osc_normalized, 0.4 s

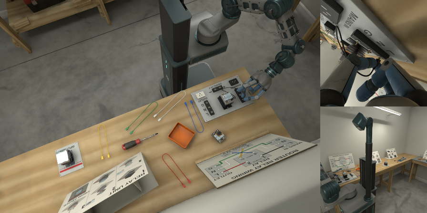R 60 -438 906, -81 -21 -55, 15 -98 14, 0, tips 0 -4 155, -24 0 98, 0 15 157, -126 0 136. Base. Camera -473 -756 1996, 8 38 -92, 93 -37 -7

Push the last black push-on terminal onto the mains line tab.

[0.000, 0.003, -0.019, 0.000, 0.000, 0.000, 1.00, 0.000, 0.000, 0.000, 0.000, 0.000, 0.000, 0.000, 0.000, 0.000, 0.000, 0.000, 0.000, 0.000, 0.000, 0.000]
